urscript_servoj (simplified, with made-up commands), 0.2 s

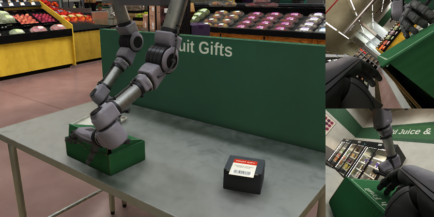R joints -27 -2 78 108 -57 -127, 204 -6 876, 38 61 -69, 48 51 71, 81, tips 16 -1 124, 25 94 125, 5 95 125, -15 98 121, -38 93 108. L joints 17 -2 50 67 -83 -125, 405 32 886, 11 -54 -84, 24 83 -50, 81, tips 15 1 124, 25 -96 125, 5 -95 125, -15 -95 122, -37 -92 108. Torso joints 697. Base. Camera 1109 1032 1423, -72 -63 -31, -66 76 -2
right: servoj([-0.4779, -0.0346, 1.3630, 1.8764, -0.9950, -2.2243])
right: rq_move(40)
right: set_thumb([0.016, -0.001, 0.124])
right: set_index([0.025, 0.094, 0.125])
right: set_middle([0.005, 0.095, 0.125])
right: set_ring([-0.015, 0.098, 0.121])
right: set_little([-0.038, 0.093, 0.108])
left: servoj([0.2983, -0.0413, 0.8779, 1.1723, -1.4539, -2.1876])
left: rq_move(39)
left: set_thumb([0.015, 0.001, 0.124])
left: set_index([0.025, -0.096, 0.125])
left: set_middle([0.005, -0.095, 0.125])
left: set_ring([-0.015, -0.095, 0.122])
left: set_little([-0.037, -0.092, 0.108])
set_torso([0.697])
set_base([0.000, 0.000, 0.0000])

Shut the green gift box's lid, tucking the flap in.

right: servoj([-0.4639, -0.0349, 1.3339, 1.8714, -0.9926, -2.2257])
right: rq_move(39)
right: set_thumb([0.014, -0.001, 0.124])
right: set_index([0.025, 0.095, 0.125])
right: set_ring([-0.014, 0.085, 0.122])
left: servoj([0.3254, -0.0147, 0.8728, 1.1897, -1.4768, -2.1776])
left: rq_move(41)
left: set_thumb([0.015, 0.000, 0.124])
left: set_index([0.025, -0.095, 0.125])
left: set_middle([0.005, -0.094, 0.125])
left: set_little([-0.038, -0.094, 0.107])
set_base([0.000, 0.000, -0.0002])
